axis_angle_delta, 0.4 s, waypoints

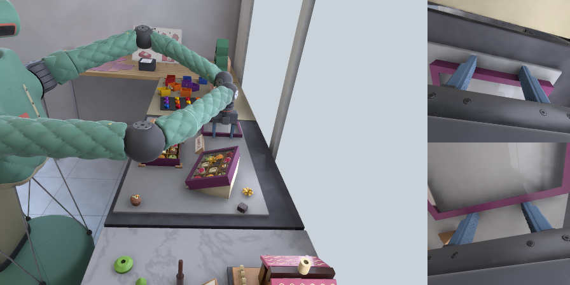R 906 140 844, 0 -1 -100, 100 0 0, 70. L 905 310 843, 0 0 -100, 100 0 0, 70. Base. Camera 745 -923 1428, 10 86 -50, 99 -6 9

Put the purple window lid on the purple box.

right position: -0.5 0.0 1.3; rotation: 0.32 -0.15 -0.93 1.1
left position: -0.1 -0.4 1.4; rotation: -0.07 0.07 -1.00 1.0
base: 0.0 0.0 0.0
